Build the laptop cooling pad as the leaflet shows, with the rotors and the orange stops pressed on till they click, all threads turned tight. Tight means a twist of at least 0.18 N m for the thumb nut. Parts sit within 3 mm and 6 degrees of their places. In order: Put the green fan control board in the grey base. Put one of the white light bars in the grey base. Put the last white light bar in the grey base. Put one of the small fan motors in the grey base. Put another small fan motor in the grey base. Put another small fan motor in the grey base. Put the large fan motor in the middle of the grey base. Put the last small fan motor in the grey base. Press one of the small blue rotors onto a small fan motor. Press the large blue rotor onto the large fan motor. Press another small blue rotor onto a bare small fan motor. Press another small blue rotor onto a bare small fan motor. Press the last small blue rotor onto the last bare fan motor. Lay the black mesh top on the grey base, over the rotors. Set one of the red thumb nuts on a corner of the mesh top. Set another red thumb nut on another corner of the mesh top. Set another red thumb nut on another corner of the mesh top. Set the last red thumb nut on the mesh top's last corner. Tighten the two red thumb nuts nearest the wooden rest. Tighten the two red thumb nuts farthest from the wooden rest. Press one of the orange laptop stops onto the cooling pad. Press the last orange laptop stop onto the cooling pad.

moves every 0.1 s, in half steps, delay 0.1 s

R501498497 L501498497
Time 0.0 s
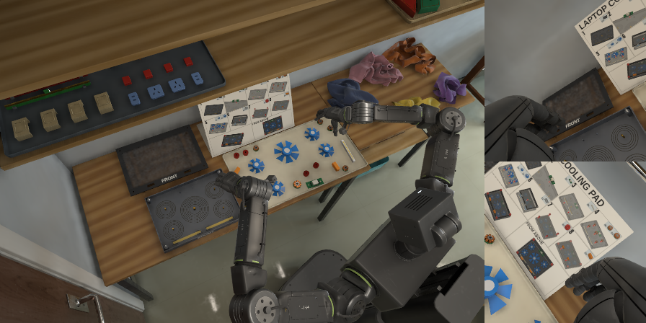C562 R594781443500600500433500574081t513490603i518589604m503590605r489590602l476588586e686740420 L503755362500600500567500426081t513510603i518411604m503410605r489410602l476412586e516717268

R507502502500496500500 L496510499500502500500
R517508505500490500500 L487526500500504500500
R534518512500480500500 L475550502500508500500
R548526517500468500500 L465574504500512500500
R561534523500460500500 L456594507500516500500
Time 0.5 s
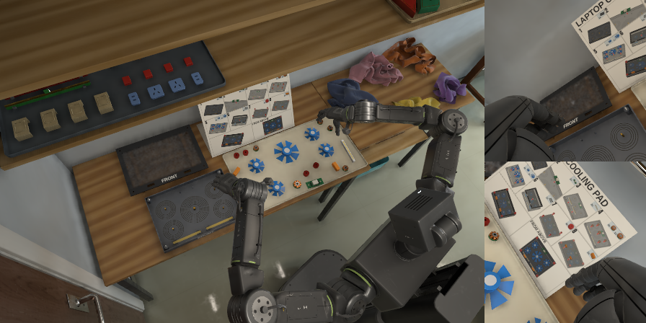C562 R597783444500600500428501569081t513490603i518589604m503590605r489590602l476588586e688742419 L500760362500600500565500424081t513510603i518411604m503410605r489410602l476412586e514719268

R566538526501456502500 L451604506502518499500
R567538527501456502500 L447610506502518499500
R567538527500456500500 L445610506503518501500
R569538527500456500500 L447610506501518502500
R569538527500456500500 L448606508501518502500
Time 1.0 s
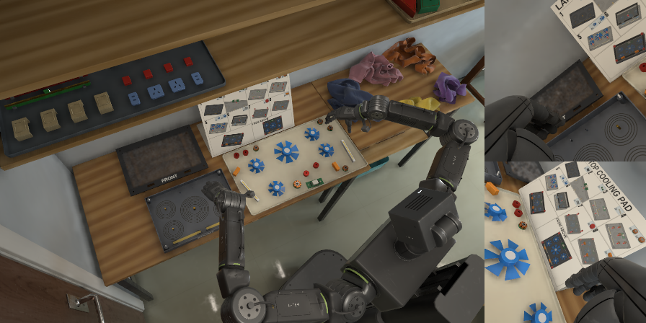C562 R611791450500600500410500543081t513490603i518589604m503590605r489590602l476588586e701750414 L489783364501600500554499416081t513510603i518411604m503410605r489410602l476412586e509730269

R569538527500456500500 L453594506501516502500
R569538527502454499500 L463574504503512501500
R568538525502454499500 L475548502503508501500
R568538525502454499500 L489524500
R568538525500456500500
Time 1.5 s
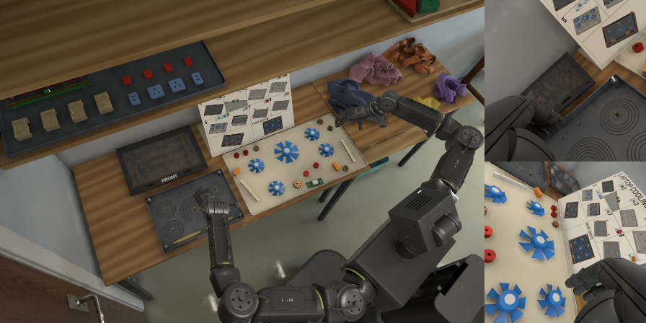C562 R625800455500600500401500511081t513490603i518589604m503590605r489590602l476588586e707754410 L481799366500600500545500411081t513510603i518411604m503410605r489410602l476412586e506739273

R566538526500456500500
R557532524500462500500
R546526518502468499500
R529516511502480499500
R516508503
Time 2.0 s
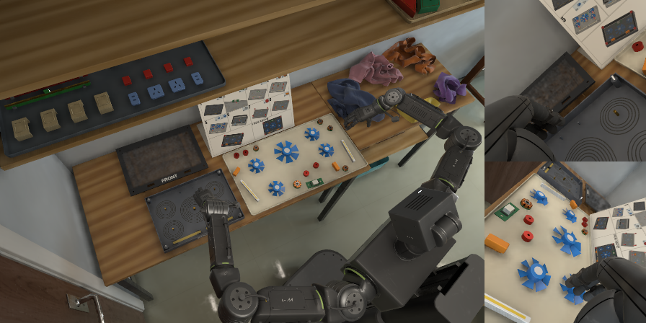C562 R637807460499600500402499482081t513490603i518589604m503590605r489590602l476588586e707755410 L481800366500600500545500411081t513510603i518411604m503410605r489410602l476412586e506740273

R506502500500496500500
hold
hold
R499498498
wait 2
R501496496
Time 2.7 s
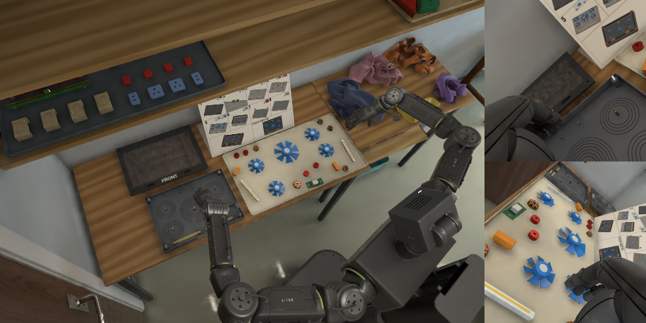C562 R639808461499600500402499479081t513490603i518589604m503590605r489590602l476588586e706755410 L481800366500600500545500411081t513510603i518411604m503410605r489410602l476412586e506740273

L501498496
hold
hold
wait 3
Ri501500500r500491501l500498501
Rm501500500r500464495l502480506
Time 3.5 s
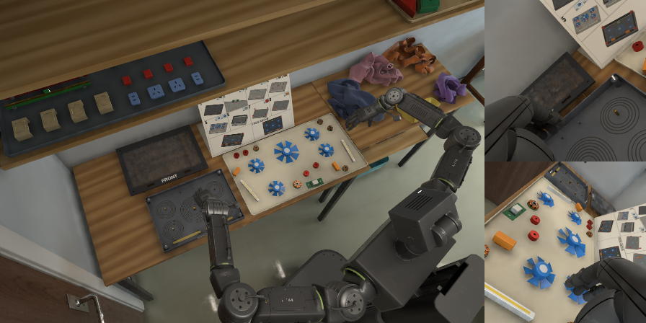C562 R639808461499600500402499479081t513490603i518589604m503590605r489590602l476588586e706755410 L481800366500600500545500411081t513510603i518411604m503410605r489410602l476412586e506740273

Ri502500500m502500500r502447473l505455497
Rr502458456l506449473
Rr502481463l503469461
Rl501491472
Rr500500496l500500487
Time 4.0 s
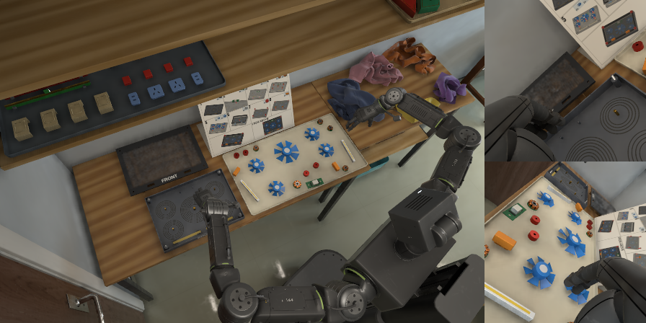C562 R639808461499600500402499479081t513490603i520589604m505590605r491533560l482532558e706755410 L481800366500600500545500411081t513510603i518411604m503410605r489410602l476412586e506740273

Rr500501496l501500495
B498500496
Rr500500498 B493500488
B490500484
B493500488
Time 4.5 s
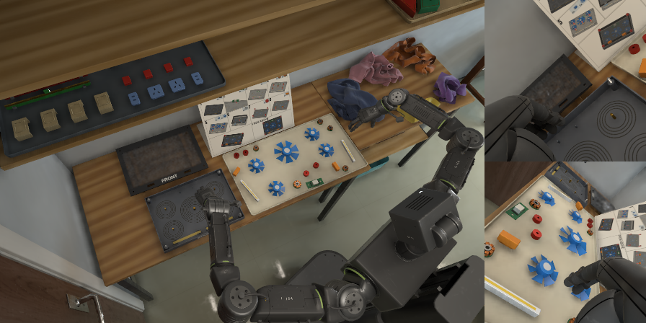C562 R643808459500600500402500482081t513489603i520589604m505590605r492534556l482532550e709755408 L483800368500600500543500410081t513510603i518411604m503410605r489410602l476412586e507740273

hold
R496500501499500498500
hold
hold
hold
